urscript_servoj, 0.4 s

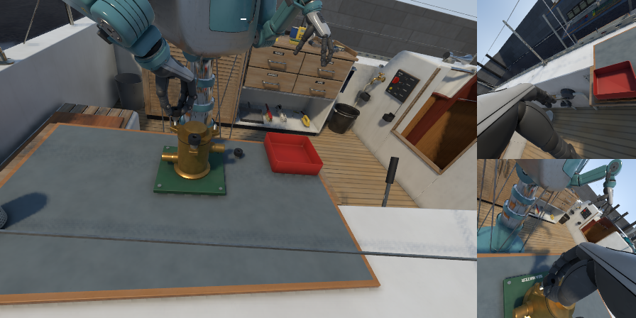R joints -2 70 -14 104 103 -67 -83, 314 -358 188, 0 0 -100, 2 100 0, 20, tips 15 30 124, 24 65 125, 7 64 125. L joints 7 7 -15 143 -4 -107 15, 369 179 285, 0 0 -100, -100 0 0, 96, tips 15 12 123, 21 -106 124, 4 -106 125. Torso joints 374. Base. Camera 720 -654 464, -43 65 -63, 73 66 19
servoj([-0.0338, 1.2140, -0.2377, 1.8094, 1.7899, -1.1741, -1.4473]) # right
rq_move(203) # right
set_thumb([0.015, 0.030, 0.124]) # right
set_index([0.024, 0.065, 0.125]) # right
set_middle([0.007, 0.064, 0.125]) # right
servoj([0.1144, 0.1155, -0.2668, 2.4918, -0.0629, -1.8736, 0.2654]) # left
rq_move(0) # left
set_thumb([0.015, 0.012, 0.123]) # left
set_index([0.021, -0.106, 0.124]) # left
set_middle([0.004, -0.106, 0.125]) # left
set_torso([0.374])
set_base([0.000, 0.000, 0.0000])

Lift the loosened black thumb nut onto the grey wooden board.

servoj([-0.0401, 1.2260, -0.2272, 1.8209, 1.7984, -1.1728, -1.4375]) # right
rq_move(244) # right
set_thumb([0.016, 0.045, 0.119]) # right
set_index([0.023, 0.058, 0.123]) # right
set_middle([0.006, 0.056, 0.122]) # right
